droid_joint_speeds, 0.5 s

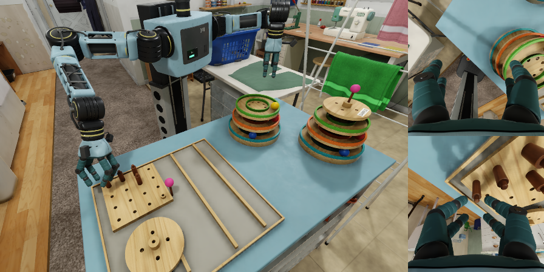R joints 76 132 -99 117 70 -52 -39, 228 -640 79, 23 -34 -91, 84 54 1, 27, tips 19 -21 131, 19 22 131, -19 21 131, -19 -22 131. L joints 95 43 -79 110 -82 102 2, 425 136 223, 0 0 -100, 41 -91 0, 112, tips 19 66 131, 19 -66 131, -19 -66 131, -19 66 131. Torso joints 667. Base. Camera 728 -740 555, -48 61 -63, 80 60 -3

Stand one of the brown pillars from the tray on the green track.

[0.00, 0.01, 0.01, 0.02, 0.00, -0.01, 0.01, 0.76, 0.000, 0.000, 0.000, 0.000, 0.000, 0.000, 0.000, 0.000, 0.000, 0.000, 0.000, 0.000, 0.00, 0.00, 0.00, 0.00, 0.00, 0.00, 0.00, 0.00, 0.000, 0.000, 0.000, 0.000, 0.000, 0.000, 0.000, 0.000, 0.000, 0.000, 0.000, 0.000, 0.000, 0.000, 0.000, 0.000]
